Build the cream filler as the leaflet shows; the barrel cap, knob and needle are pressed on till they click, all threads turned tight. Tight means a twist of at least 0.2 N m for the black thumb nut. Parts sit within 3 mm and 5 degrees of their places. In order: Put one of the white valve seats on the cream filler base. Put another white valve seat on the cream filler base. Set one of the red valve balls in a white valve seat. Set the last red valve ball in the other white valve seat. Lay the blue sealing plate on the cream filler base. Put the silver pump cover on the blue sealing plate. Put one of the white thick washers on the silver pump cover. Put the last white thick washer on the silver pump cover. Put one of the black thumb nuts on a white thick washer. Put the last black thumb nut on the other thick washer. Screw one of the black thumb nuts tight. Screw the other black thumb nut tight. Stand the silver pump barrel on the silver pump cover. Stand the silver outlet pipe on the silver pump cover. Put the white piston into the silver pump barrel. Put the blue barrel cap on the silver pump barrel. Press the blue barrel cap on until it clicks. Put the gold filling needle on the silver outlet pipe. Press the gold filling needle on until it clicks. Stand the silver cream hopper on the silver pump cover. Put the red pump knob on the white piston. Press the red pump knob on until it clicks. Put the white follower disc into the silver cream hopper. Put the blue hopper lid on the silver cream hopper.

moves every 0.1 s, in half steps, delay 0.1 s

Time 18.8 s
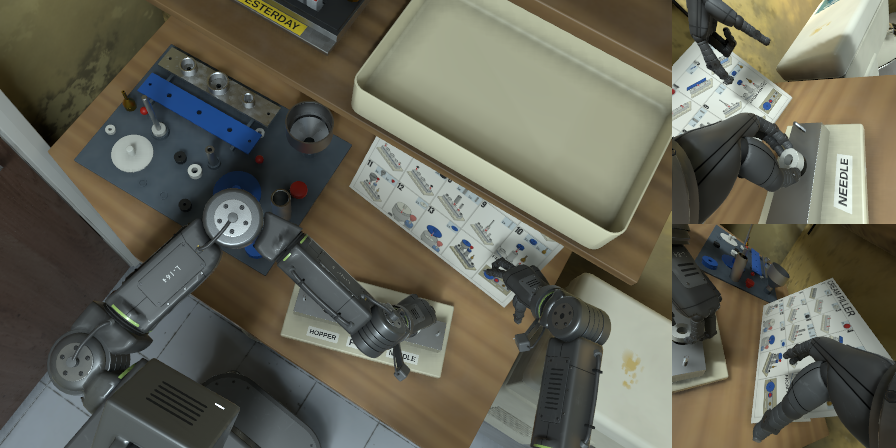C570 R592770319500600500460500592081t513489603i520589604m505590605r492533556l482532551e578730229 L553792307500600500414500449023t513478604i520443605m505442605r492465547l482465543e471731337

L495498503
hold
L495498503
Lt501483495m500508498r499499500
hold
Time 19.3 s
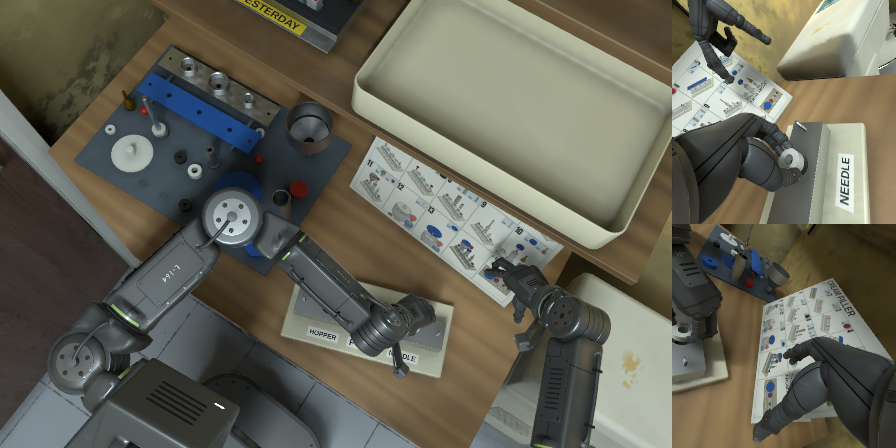C570 R592770319500600500460500592081t513489603i520589604m505590605r492533556l482532551e578730229 L553792307500600500414500449023t513478604i520443605m505442605r492465547l482465543e471731337

hold
hold
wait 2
L497506499
L497510499
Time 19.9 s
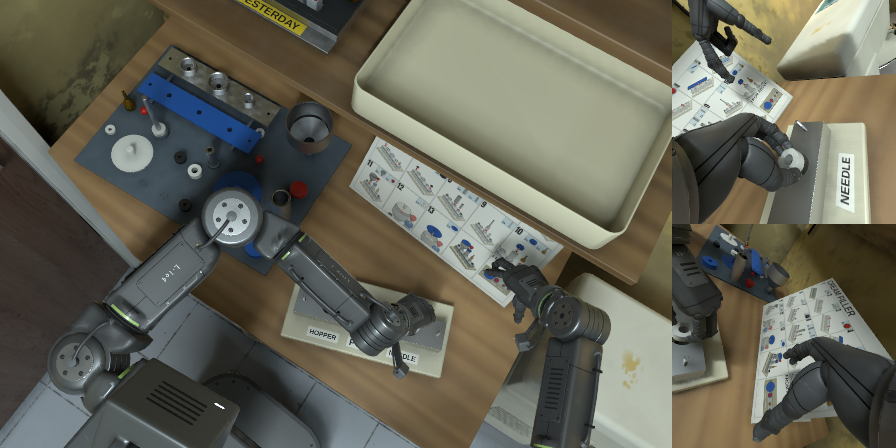C570 R592770319500600500460500592081t513489603i520589604m505590605r492533556l482532551e578730229 L553792307500600500414500449023t513478604i520443605m506442605r491464547l482465543e470731338

L497514499
L497512499
L497512499
L497510499
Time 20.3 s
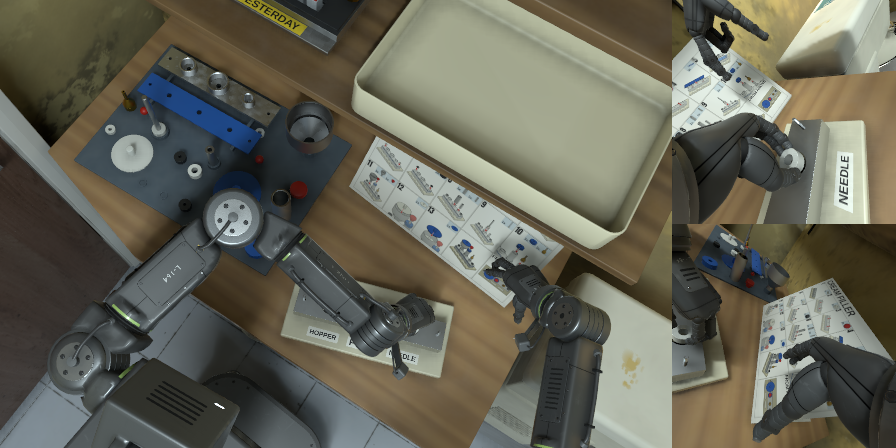C570 R592770319500600500460500592081t513489603i520589604m505590605r492533556l482532551e578730229 L553794308500600500414500449023t513478604i520443605m506442605r491464547l482465543e471732338

hold
hold
hold
hold
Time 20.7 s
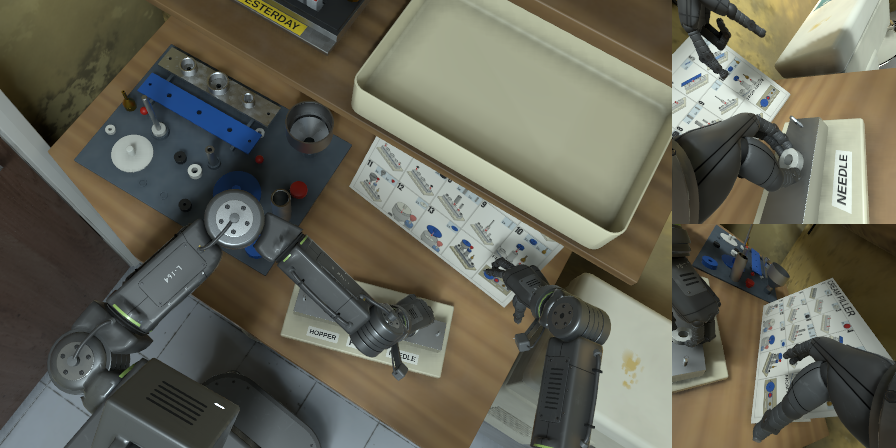C570 R592770319500600500460500592081t513489603i520589604m505590605r492533556l482532551e578730229 L553795307500600500414500449023t513478604i520443605m506442605r491464547l482465543e471733338

Lt500491498i499505499m500504499
Lt500499500i500501500m500501500
L497496499t500501500i500499500m500499500
Lt500501500i500498500m500498500
L497494499t500501500i500498500m500498500
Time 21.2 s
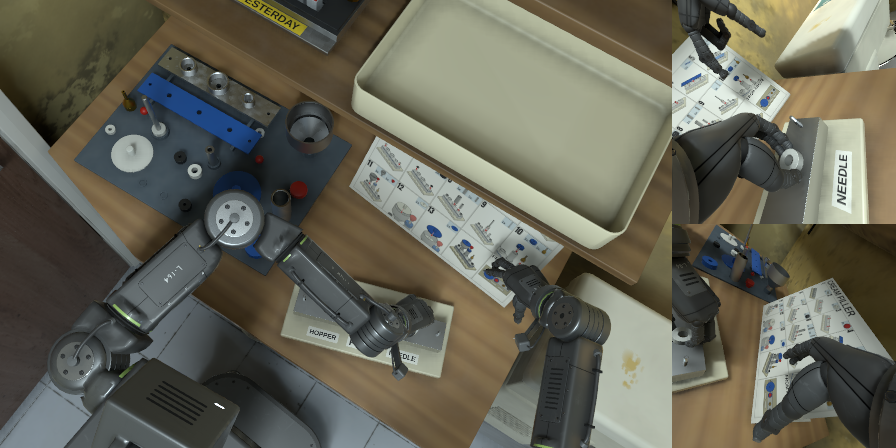C570 R592770319500600500460500592081t513489603i520589604m505590605r492533556l482532551e578730229 L553795307500600500414500449027t513480605i520441606m506441606r491464547l482465543e471733337

L496492500t500502500i500497500m500497500
L488474507t500507500i500494500m500494500r500500501l500501502
L474456518r500502505
L445446542r500501504l501502505
